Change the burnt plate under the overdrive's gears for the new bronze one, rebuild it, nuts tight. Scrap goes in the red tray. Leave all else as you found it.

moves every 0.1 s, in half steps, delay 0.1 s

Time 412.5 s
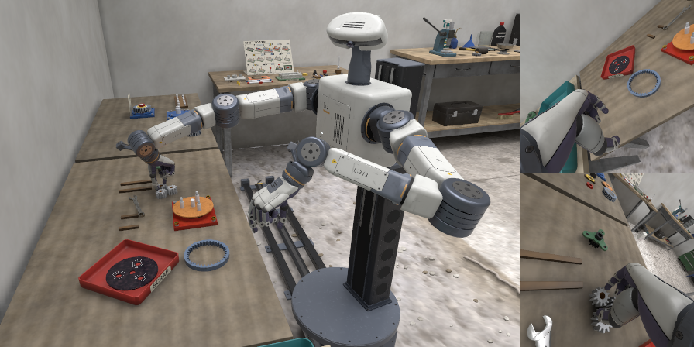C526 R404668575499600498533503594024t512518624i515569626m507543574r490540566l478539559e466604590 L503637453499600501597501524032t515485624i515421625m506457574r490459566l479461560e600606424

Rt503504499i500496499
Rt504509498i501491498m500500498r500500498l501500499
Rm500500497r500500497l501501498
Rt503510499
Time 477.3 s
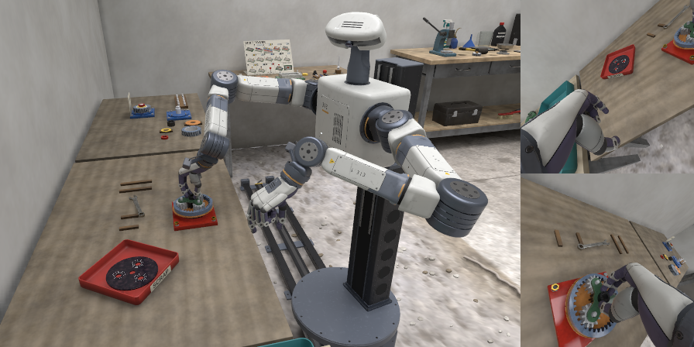C526 R441658533500600501418500558016t514531624i524561625m506562625r490543556l478542551e465583596 L502637454500600500597500524032t515486624i515421626m506457574r491460566l479461560e600606424

Rt500498500i499503500m500503500
Rt500496500i499505500m500505500
Rt501494500i500507500m500507500r500498502l500499501
Rt502495500m500505500r500499504l501498505
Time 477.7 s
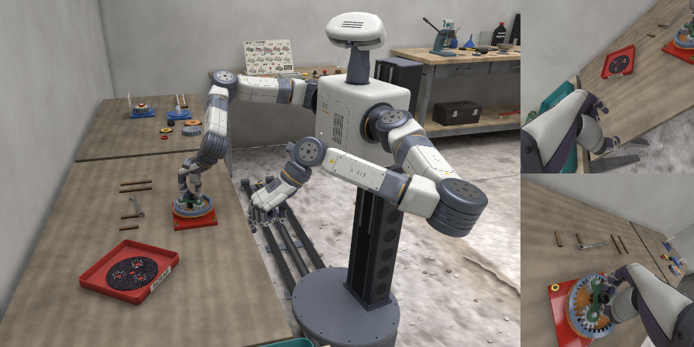C526 R441658533500600501418500558024t513527624i523565625m506566625r490543556l478542551e465583596 L502637454500600500597500524032t515486624i515421626m506457574r491460566l479461560e600606424

Rt501497500l500498504
Rt501500500m501500500r500499506l500500504
Rl500499504
Rr500499505l501499504
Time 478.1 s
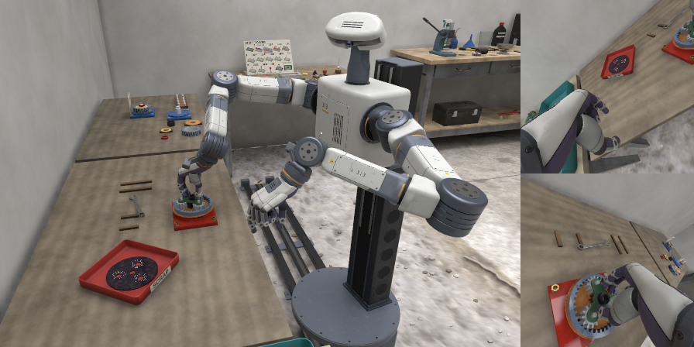C526 R441658533500600501418500558031t515523624i523570625m506570625r490541562l478540556e465583596 L502637454500600500597500524032t515486624i515421626m506457574r491460566l479461560e600606424

Rr500500502
Rr500500502
R500492500l500500501
R500478500
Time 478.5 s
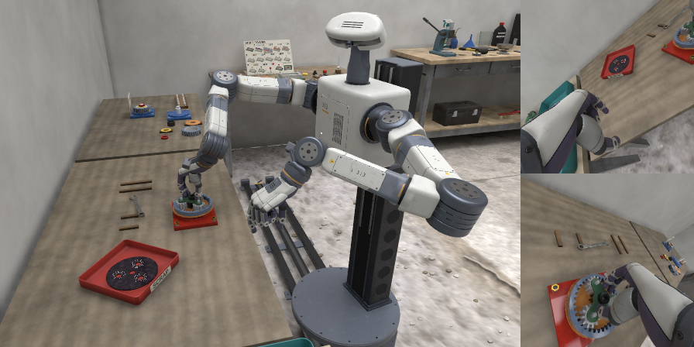C526 R441658533500600501418500558031t515524624i523570625m507570625r490540566l479539559e465583596 L502637454500600500597500524032t515486624i515421626m506457574r491460566l479461560e600606424

R500468500
R500466500
R500476500
R500488500
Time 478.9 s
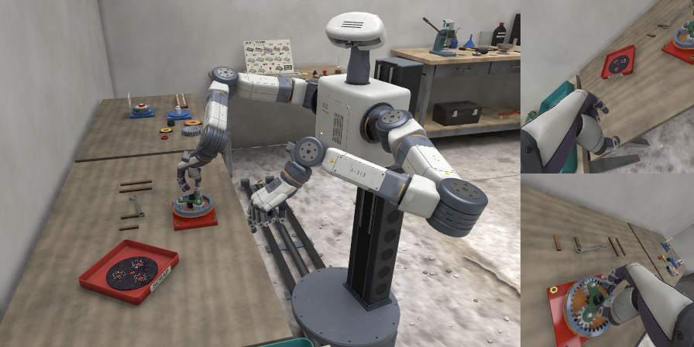C526 R441652533500600501418500558031t515524624i523570625m507570625r490540566l479539560e466581597 L502637454500600500597500524032t515486624i515421626m506457574r491460566l479461560e600606424

hold
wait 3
Rt500494501i500507501m499495497
Rt500483502i497520502m498482483
Rt500474501i495526501m499474463
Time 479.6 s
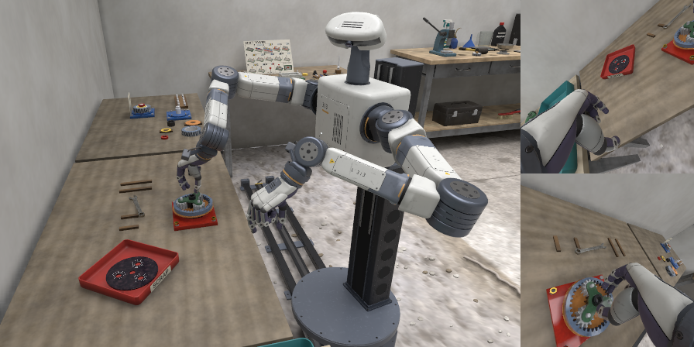C526 R441651533500600501418500558032t515523624i523572626m506568625r490540566l479539560e466580597 L502637454500600500597500524032t515486624i515421626m506457574r491460566l479461560e600606424

Rt500472498i493526497m501483460
Rt500480497i494516496m501494469
Rm501500486
Rm500499494
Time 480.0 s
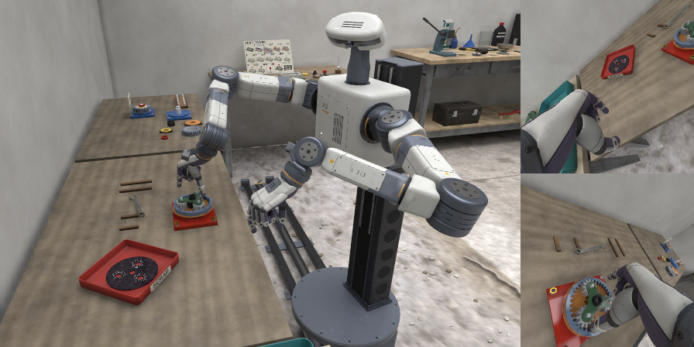C526 R441651533500600501418500558066t515492624i516601625m506544580r490540566l479539560e466580597 L502637454500600500597500524032t515486624i515421626m506457574r491460566l479461560e600606424

hold
B500500502
B500501512
B501503529
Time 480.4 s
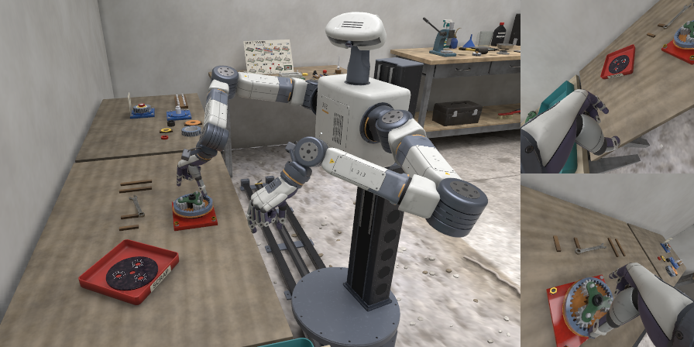C526 R441651532500600501418500557070t515488623i515604624m506543575r490540566l479539560e466580597 L502637453500600500597500524032t515486624i515421626m506457574r491460566l479461560e600606424

B501505547
R503500496500500500500 B501506560
B502507567
B502507567
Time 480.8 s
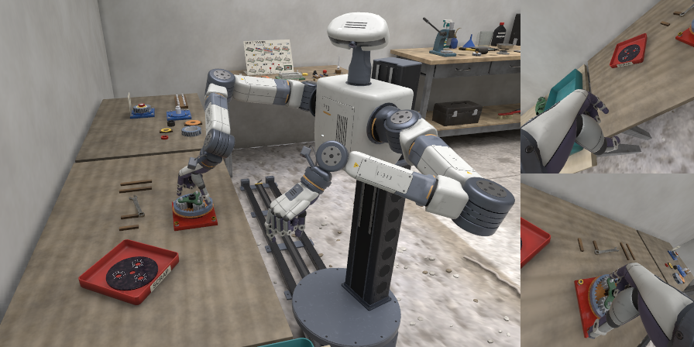C526 R446651514500600501412500547070t515488623i515604624m506543575r490540566l479539560e463580581 L517637442500600500593500536032t515486624i515421626m506457574r491460566l479461560e617606425

B502506562
B502504550
B501503534
B501502516
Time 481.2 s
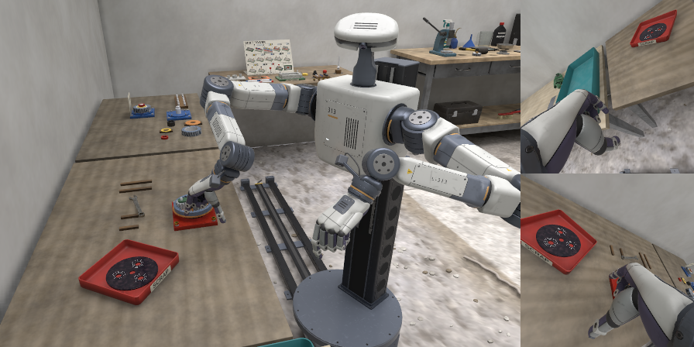C526 R459651487500600501405500531070t515488623i515604624m506543575r490540566l479539560e463580556 L541637429500600500586500552032t515486624i515421626m506457574r491460566l479461560e642606430

hold
hold
hold
hold
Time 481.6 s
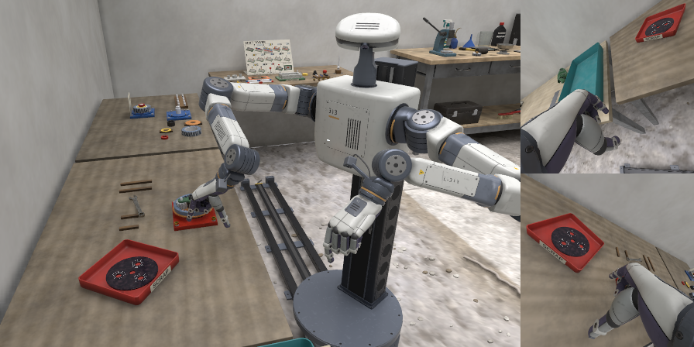C526 R460651483500600501404500528070t515488623i515604624m506543575r490540566l479539560e463580552 L544637427500600500584500554032t515486624i515421626m506457574r491460566l479461560e646606431

hold
hold
hold
hold
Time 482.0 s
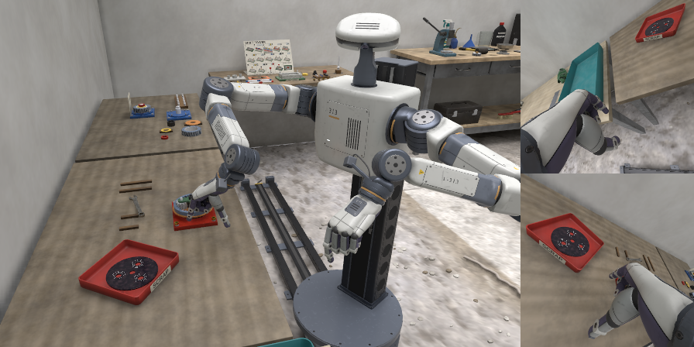C526 R461651483500600501404500528070t515488623i515604624m506543575r490540566l479539560e463580552 L544637427500600500584500554032t515486624i515421626m506457574r491460566l479461560e646606431

hold
R500500502500504500500t500510501i500489501
R499500506500508500500t500511501i500488501
R500502510500516500500t500514501i500487501
R501502516500526500500t500512500i500489500
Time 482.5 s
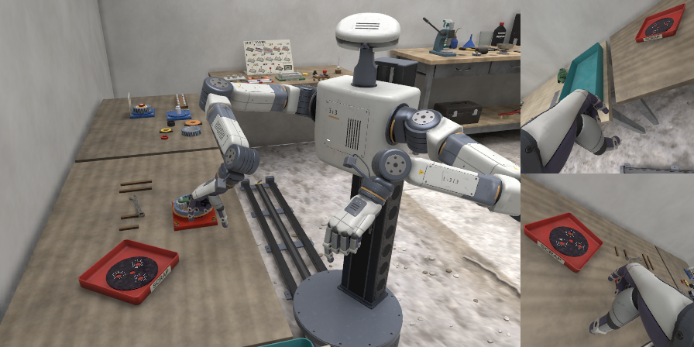C526 R461651483500600501405500531057t515496624i515594626m506543575r490540566l479539560e463580552 L544637427500600500584500554032t515486624i515421626m506457574r491460566l479461560e646606431

R500502522500536500500t500512500i500488500e503500494
R499504528500544500500t500512500i500490500e508488491
R499504532500550500500t500511500i500489500e510480490
R498504534500554500500t500510500i500488500e510480491
